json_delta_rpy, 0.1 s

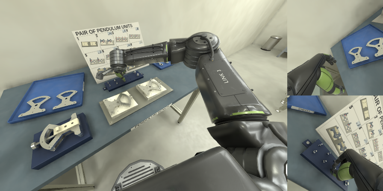R 598 -63 34, 12 -29 -95, 96 27 3, 0, tips 15 38 124, 16 56 125, 6 44 68, -10 41 61, -22 41 55. L 420 481 181, 1 0 -100, -96 -26 0, 80, tips 15 1 124, 24 -95 125, 7 -94 125, -10 -40 66, -22 -39 60. Base. Camera 97 -24 409, 64 -22 -74, -33 -94 0

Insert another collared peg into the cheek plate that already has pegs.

{"right": {"position": {"x": 0.0, "y": 0.3, "z": 5.6}}}
